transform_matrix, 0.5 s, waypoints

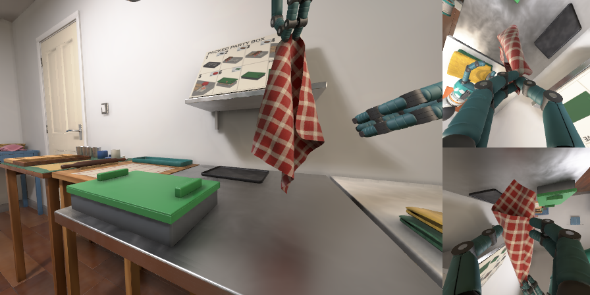R 505 -89 179, 29 88 -38, -95 32 0, 43, tips 0 -31 145, 12 30 146, -12 30 146. L 521 37 371, 28 -9 -96, 80 57 18, 0, tips 0 8 146, 12 -4 147, -12 -4 147. Base. Head 24 4. Camera 177 37 159, 91 40 -7, 40 -92 0
right matrix: -0.119 -0.948 0.295 0.505 -0.359 0.318 0.878 -0.089 -0.926 -0.002 -0.378 0.179; gripper: 0.043; thumb: 0.000 -0.031 0.145; index: 0.012 0.030 0.146; middle: -0.012 0.030 0.146
left matrix: -0.530 0.802 0.277 0.521 0.816 0.570 -0.089 0.037 -0.230 0.179 -0.957 0.371; gripper: 0.000; thumb: 0.000 0.008 0.146; index: 0.012 -0.004 0.147; middle: -0.012 -0.004 0.147
base: 0.000 0.000 0.000
head: 0.415 0.069

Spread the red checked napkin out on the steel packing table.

right matrix: -0.179 -0.877 0.446 0.502 -0.332 0.480 0.812 -0.084 -0.926 -0.003 -0.378 0.179; gripper: 0.044; index: 0.012 0.029 0.146; middle: -0.012 0.029 0.146
left matrix: -0.853 0.483 0.199 0.521 0.484 0.874 -0.049 0.038 -0.198 0.055 -0.979 0.371; thumb: 0.000 -0.004 0.141; index: 0.012 0.006 0.143; middle: -0.012 0.006 0.143
